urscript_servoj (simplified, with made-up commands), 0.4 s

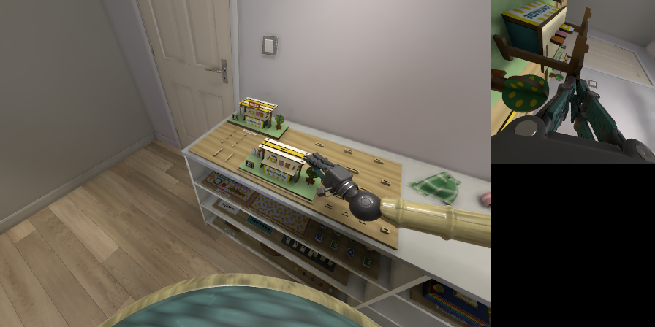R joints 94 69 61 134 -43 38 31, 681 -164 154, 83 56 -1, 0 1 100, 5. Torso joints 577. Base. Head 9 44. Camera 131 12 630, 71 11 -69, 15 -99 0
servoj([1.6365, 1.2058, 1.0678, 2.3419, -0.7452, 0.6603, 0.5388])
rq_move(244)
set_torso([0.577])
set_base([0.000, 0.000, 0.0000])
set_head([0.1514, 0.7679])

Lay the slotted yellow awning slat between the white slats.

servoj([1.6415, 1.2074, 1.0694, 2.3452, -0.7397, 0.6602, 0.5377])
rq_move(255)
set_base([0.000, 0.000, 0.0003])
set_head([0.1526, 0.7679])
